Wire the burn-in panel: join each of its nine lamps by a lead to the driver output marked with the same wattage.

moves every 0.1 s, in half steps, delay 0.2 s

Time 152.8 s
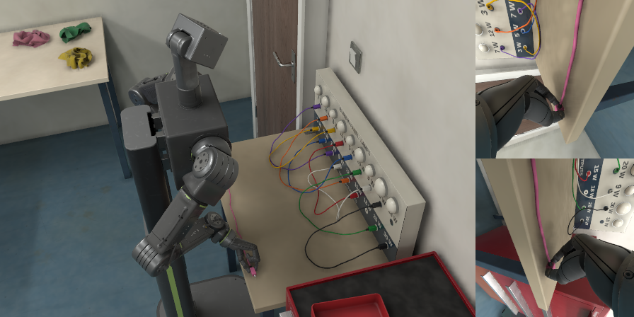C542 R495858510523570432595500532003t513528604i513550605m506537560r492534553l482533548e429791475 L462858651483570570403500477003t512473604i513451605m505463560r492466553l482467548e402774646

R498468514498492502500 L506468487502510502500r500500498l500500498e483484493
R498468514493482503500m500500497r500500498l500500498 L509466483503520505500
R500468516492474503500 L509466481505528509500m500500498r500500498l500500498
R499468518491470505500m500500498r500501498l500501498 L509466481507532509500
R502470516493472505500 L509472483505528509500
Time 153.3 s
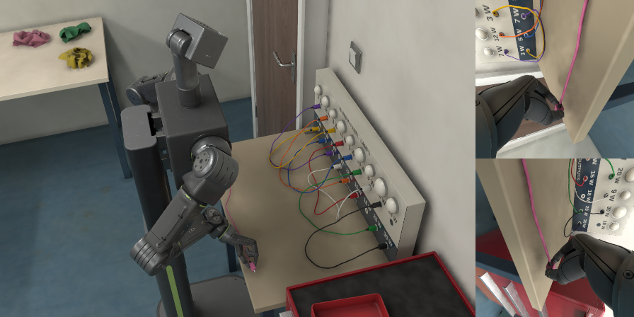C542 R494854512525569432593501536003t513528604i513550605m506537556r492534550l482533545e428790474 L463853649486569571402499481002t512472604i513450605m505463557r492467551l482467546e400772646

R500478512493478503500 L508478487503524507500m500500498r500499498l500499499
R501488506496486501500m500501499r500501499l500501499 L505488491
hold
R502498500
hold
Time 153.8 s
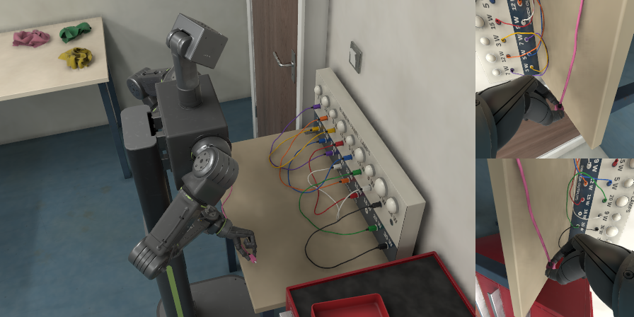C542 R494848515536566434585506552003t513528604i513550605m506537553r492535548l482535543e428788470 L464848646496566575400494500002t512472604i513450605m505463554r492466548l482466544e401766651

L502498500m500499499r500499499l500499499
hold
hold
hold
R508498499500496500500t502517494i503484494r500501500 L516494488502504500500t503485494i503515494r499499500
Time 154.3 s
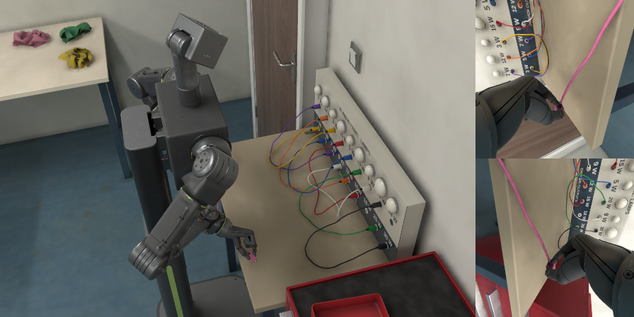C542 R494848516536566434585506553003t513528604i513550605m506538553r492535547l482535543e428788470 L464848646496566575400494501003t512472604i513450605m506462553r492465547l482465543e401766651

R518494499498494502500t503525489i505477489 L532488474502508502500t503477490i504523489
R531490498498490502500t503526488i505475488 L557478456503514505500t503476489i504524488
R541486498495486503500 L575470440503520507500t503475489i504525487
R553482498495480503500 L591464428503524507500t504476489i504526487
R563478499493476503500 L598462421503526507500e522568463
R573474498493474503500 L605460418503528507500e522578447
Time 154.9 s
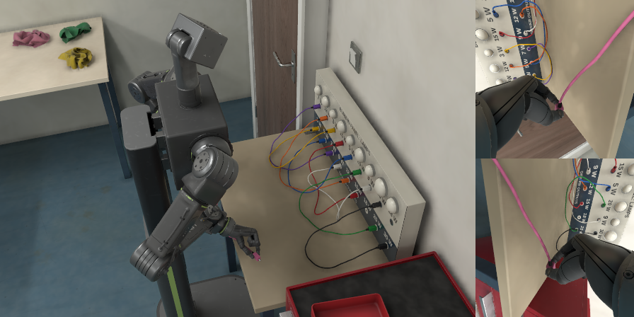C542 R498846516539565435582507557002t513529604i513550605m506538553r492536547l482535543e430789468 L472845640500565576401491507002t512471604i514450605m506462553r491464547l482465542e402771649

R579472499493472505500 L605458416503530507500e520584428
R581470498493472505500 L607458416501532506500e536584434
R579470499493470505500 L605456418499532504500e563578459
R579470497491470505500 L607458418500534500500e582568478
R581470500491470505500 L605458418500536498500e591562483
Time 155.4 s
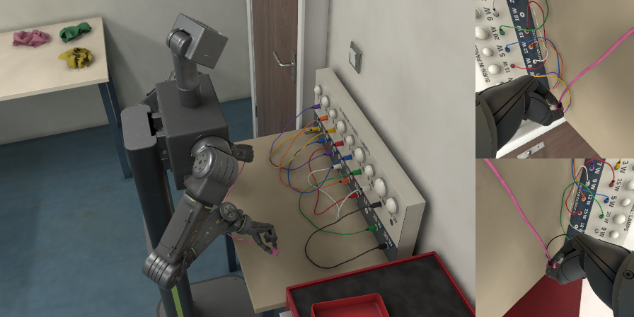C542 R514841516549564440569513571002t513530604i513550605m506538553r492536547l482535543e439792463 L494836624512563577405485527002t512471604i513450605m506462552r491464547l482465542e407787638

R581470500491472505500 L605460418501536494500
R581470500493472505500 L603460418503536492500
R579470497493470505500 L603458418503534492500
R579470497493470503500 L603458418503534492500
R579470497492470503500 L603458418503534492500
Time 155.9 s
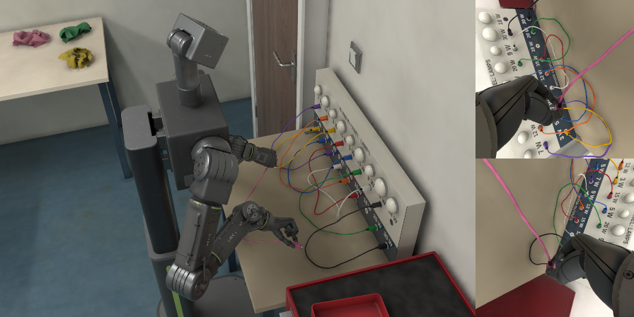C542 R531835516559562448552521583002t513530604i513550605m506538553r492536547l482535543e456796457 L517827606531562572414486549002t512471604i513450605m506462552r491464547l482465542e426801632

R579470499491470505500 L603460420501534494500
R579470499491470505500 L603460420501532494500
R579470499493470505500 L603458420501532496500
R579470497493472505500 L604458420503532496500
R579468499493472505500 L603458420504532499500
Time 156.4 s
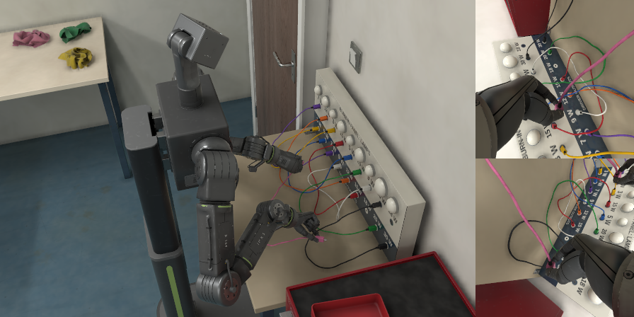C542 R549828516567561458532527591002t513530604i513550605m506538553r492536547l482535543e476794450 L540819589550558564428488568002t512471604i513450605m506462552r491464547l482465542e448809624

R579468499491472505500 L602462422506530503500
R577468499493470505500 L602470424507528507500
R577468499493470505500 L596498435512524518500
R575470499493470505500 L586534448516520527500
R571476500491472505500 L563578471519516533500
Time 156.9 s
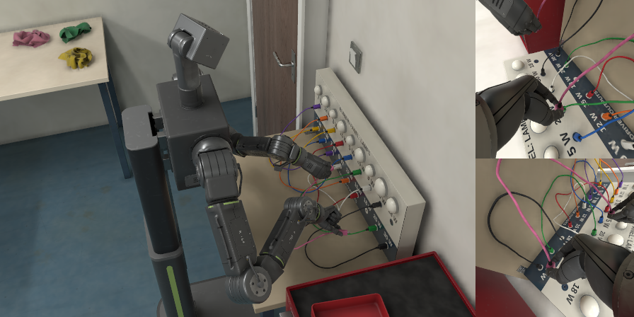C542 R566822517573561469511534593002t513530604i513550605m506538553r492536547l482535543e496787446 L563810572563556554444484581002t512471604i513450605m506462552r491464547l482465542e474807615

R566480502492472503500 L542610490521514533500
R566488505493474503500 L522630501516518527500
R565494509495476503500 L514634498510524518500t505475489i505525488
R561504511495478503500 L517624482505526511500t503475489i505526487
R551510511495482503500 L523604465503524508500
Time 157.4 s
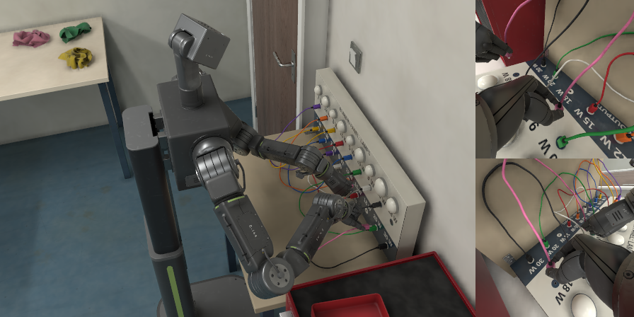C542 R582818517576562481490539591002t513530604i513550605m506538553r492536547l482535543e509780445 L577826565558561554461463584002t512471604i513450605m506462552r491464547l482465542e489801608

R541508510496486501500 L532572458501520506500e543474466
R531506509 L533546464501514504500e548468473
R517500507 L523522481e538474487
L511510495
hold
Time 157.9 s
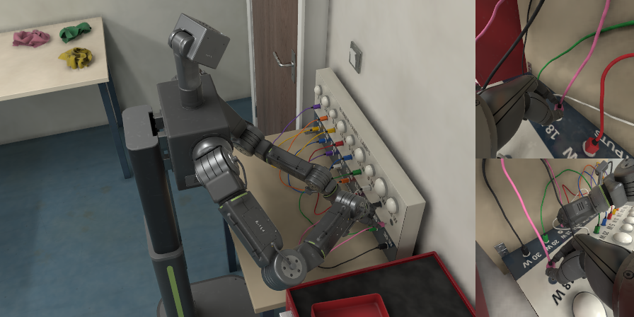C542 R594819519576564489478542588002t513530604i513550605m506538553r492536547l482535543e517779451 L583846558562563547477458588002t511471604i514450605m506462552r491464547l482465542e495798604

hold
hold
hold
hold
hold
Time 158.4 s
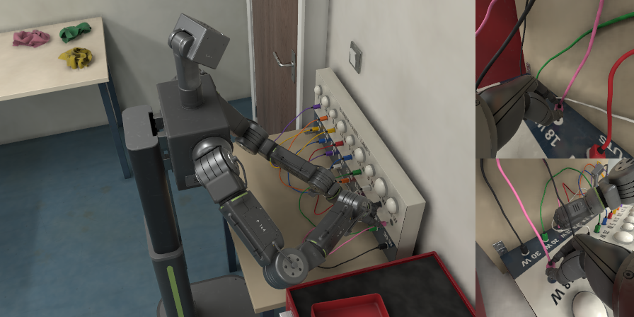C542 R595819520577563489478542588002t513530604i513550605m506538553r492536547l482535543e518779451 L585848557562563546478458588002t511470604i514450605m506462552r491464547l482465542e497796603

R493498503
hold
hold
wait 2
R506496503 L501498506
R512496502t503524489i505474487 L506496511e511490510
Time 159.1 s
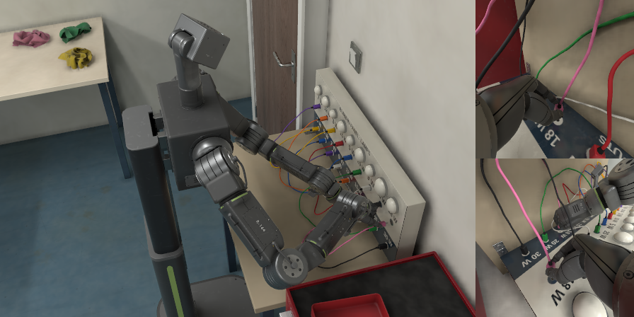C542 R594819520577563489478542588002t513530604i513550605m506538553r492536547l482535543e518779451 L585848557562563546478458588002t511470604i514450605m506462552r491464547l482465542e497796603

R514496504 L510496514e517486510
R512498504 L511498510e519484509
R509498505 L510498503e518484503
R508498503 L507498497e516486498
R506498503 L505498497e513488496
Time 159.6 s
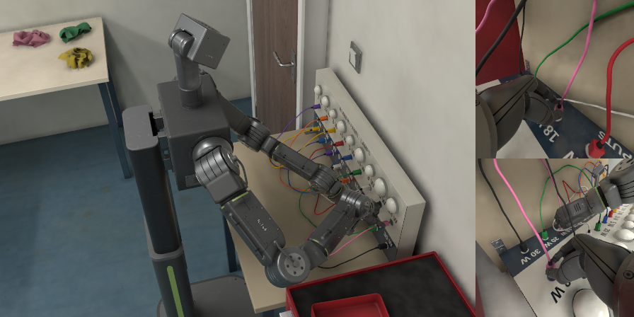C542 R597819520577563489478542588002t513530604i514550605m506538553r492536547l482535543e519779452 L587847559562563546478458588002t511470604i514450605m506462552r491464547l482465542e499795605

Le508492497
hold
hold
hold
R502496500500500498500t504528486i506471483 Lt505471486i505530484
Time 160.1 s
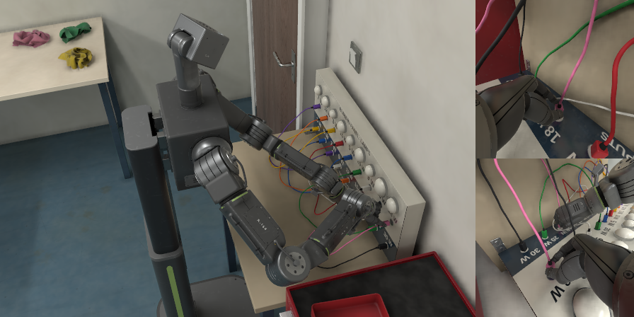C542 R598819520576564489478542588002t513529604i514550605m506538553r492536547l482535543e520780453 L587847558562563546478458588002t511471604i514451605m506462552r491464547l482465542e501793605

R504494501t504529486i506470483 L502498502t505470485i506530483
R508494501t504529485 L508498503i506531483
R514496502 L511498506i506531482e512488500
R518498501 L515500508e518484503
R522500501 L517500509e518482505
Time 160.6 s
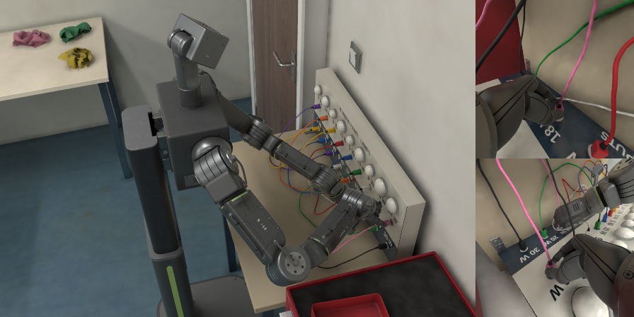C542 R598818520577563489478542588002t514529604i513549605m506538553r492536547l482535543e520780453 L588847558562563546478458588002t511471604i514451605m506462552r491464547l482465542e502793605

R524500501 L519502509e518482503
R524498501 L521502511e516482502
R526500500t501529486 L521502511e516482502
R526502500 L521502511e514484502
R526502500 Le512488502
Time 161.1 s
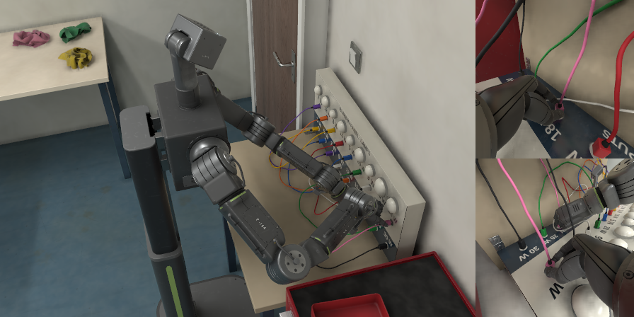C542 R599818521577564490477542588002t516530604i514550605m506538553r492536547l482535543e521780455 L589847559562563546478458588002t512471604i514451605m506462552r491464547l482465542e505790605

L519504511
hold
hold
hold
hold
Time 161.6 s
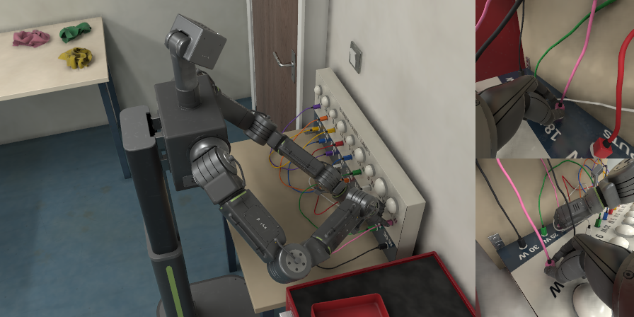C542 R600818521576564490477542588001t516531604i513550605m506538553r492536547l482535543e522780456 L590847559562564546479458588001t514471604i514451605m506462552r491464547l482465542e506788605

R504498501t500515494i503483493 L503500505500500498500t502472487i505528485m500500501l500500501
R492498503t499500500i500499500 L492498497t500486494i502515493m500500503r500500501l501502502
R492498503t500499500i499500500 L490498497t499502500i500498499m500501507r500501505l501501504
R490498503t500499500i499501500 L490496497t499508501i499492500m500501508r500502507l501501506
R484490502t500499500i500502500 L485488494t499508500i499491500
R473480504t500498500i500503500 L477480489t499507500m500501503r500501504
